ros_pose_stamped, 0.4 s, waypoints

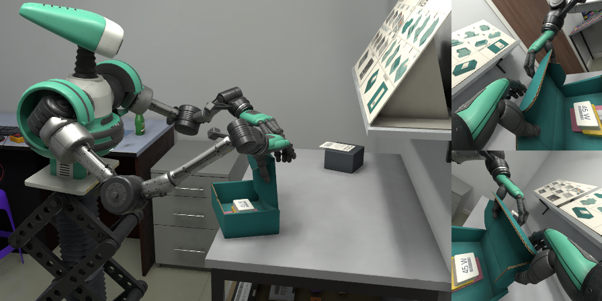R 618 -134 181, 18 38 -91, 37 83 42, 67, tips 13 6 126, 21 87 126, 4 90 125, -12 88 122, -28 91 109. L 581 2 184, 33 -30 -90, -68 59 -44, 78, tips 15 0 124, 21 -92 125, 4 -94 126, -12 -94 122, -28 -95 107. Base. Camera 721 -1409 636, -17 94 -30, 98 18 -1
right_pose: {position: {x: 0.6182, y: -0.1344, z: 0.1810}, orientation: {x: 0.206, y: 0.954, z: 0.211, w: 0.050}}
right_gripper: {position: 0.0668}
right_thumb: {thumb_x: 0.0135, thumb_y: 0.0063, thumb_z: 0.1255}
right_index: {index_x: 0.0207, index_y: 0.0866, index_z: 0.1261}
right_middle: {middle_x: 0.0040, middle_y: 0.0896, middle_z: 0.1254}
right_ring: {ring_x: -0.0122, ring_y: 0.0882, ring_z: 0.1217}
right_little: {little_x: -0.0278, little_y: 0.0906, little_z: 0.1088}
left_pose: {position: {x: 0.5806, y: 0.0017, z: 0.1840}, orientation: {x: -0.404, y: 0.886, z: -0.208, w: 0.089}}
left_gripper: {position: 0.0785}
left_thumb: {thumb_x: 0.0148, thumb_y: 0.0005, thumb_z: 0.1243}
left_index: {index_x: 0.0214, index_y: -0.0924, index_z: 0.1254}
left_middle: {middle_x: 0.0036, middle_y: -0.0937, middle_z: 0.1257}
left_ring: {ring_x: -0.0122, ring_y: -0.0939, ring_z: 0.1217}
left_little: {little_x: -0.0275, little_y: -0.0945, little_z: 0.1072}
base: {forward: 0.0000, left: 0.0000, turn_left: 0.000}

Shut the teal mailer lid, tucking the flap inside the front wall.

right_pose: {position: {x: 0.6191, y: -0.1332, z: 0.1822}, orientation: {x: 0.211, y: 0.953, z: 0.211, w: 0.050}}
right_gripper: {position: 0.0818}
right_thumb: {thumb_x: 0.0163, thumb_y: -0.0040, thumb_z: 0.1237}
right_index: {index_x: 0.0207, index_y: 0.0932, index_z: 0.1256}
right_middle: {middle_x: 0.0037, middle_y: 0.0935, middle_z: 0.1254}
right_ring: {ring_x: -0.0122, ring_y: 0.0935, ring_z: 0.1217}
right_little: {little_x: -0.0278, little_y: 0.0952, little_z: 0.1066}
left_pose: {position: {x: 0.5815, y: 0.0019, z: 0.1841}, orientation: {x: -0.405, y: 0.886, z: -0.206, w: 0.090}}
left_gripper: {position: 0.0782}
left_thumb: {thumb_x: 0.0150, thumb_y: -0.0008, thumb_z: 0.1245}
left_index: {index_x: 0.0215, index_y: -0.0925, index_z: 0.1253}
left_middle: {middle_x: 0.0036, middle_y: -0.0938, middle_z: 0.1257}
left_ring: {ring_x: -0.0122, ring_y: -0.0940, ring_z: 0.1217}
left_little: {little_x: -0.0275, little_y: -0.0946, little_z: 0.1073}
